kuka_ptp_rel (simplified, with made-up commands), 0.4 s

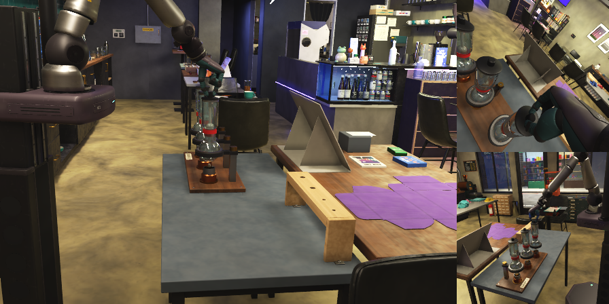R joints -46 22 -7 115 -2 6 8, 431 317 342, 0 1 -100, 83 56 0, 5, tips 16 32 124, 16 59 125, 7 45 63, -10 43 56, -22 42 51. Torso joints 824. Base. Camera 597 -1229 544, -6 96 -26, 100 7 3

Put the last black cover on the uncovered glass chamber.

PTP_REL {A1 0.14, A2 0.04, A3 0.10, A4 0.03, A5 -0.01, A6 -0.08, A7 -0.05}
GRIP(11.5)
SET_thumb({thumb_x -1.1, thumb_y -12.1, thumb_z 2.7})
SET_index({index_x -1.4, index_y 12.5, index_z 3.1})
